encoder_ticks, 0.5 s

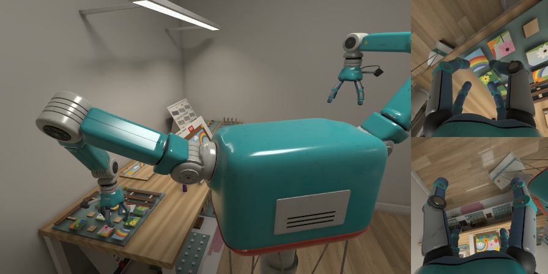R joints 17 146 1 106 -31 93 105, 280 -396 464, 0 0 -100, 0 100 0, 126, tips 0 -73 123, 72 0 123, 0 72 123, -72 0 123. L joints 20 125 -68 124 -78 37 84, 195 562 93, -1 0 -100, 23 97 0, 49, tips 0 31 123, 31 0 123, 0 -31 123, -31 0 123. Torso joints 519. Base. Camera -515 307 654, 93 -13 -35, -15 -99 -4
2245,3712,2063,3254,1694,3108,3243,126,0,-73,123,72,0,123,0,72,123,-72,0,123,2273,3468,1279,3460,1162,2473,3000,49,0,31,123,31,0,123,0,-31,123,-31,0,123,519,0,0,2048

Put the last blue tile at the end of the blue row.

2245,3712,2063,3254,1694,3108,3243,126,0,-73,123,72,0,123,0,72,123,-72,0,123,2245,3410,1275,3452,1067,2450,2935,50,0,31,123,31,0,123,0,-32,123,-32,0,123,519,0,0,2048
